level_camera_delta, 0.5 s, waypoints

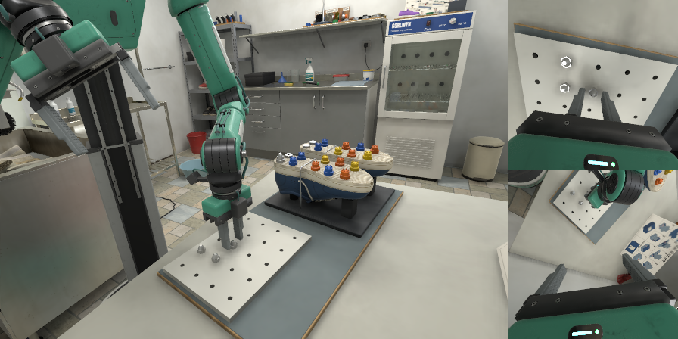R -204 74 384, 46 88 -10, 86 -42 30, 110. L -79 391 531, 0 100 0, 64 0 77, 32. Base. Camera 439, -3 38 92, 100 7 0

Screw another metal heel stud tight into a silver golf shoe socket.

R500500500 L501509500500500500500
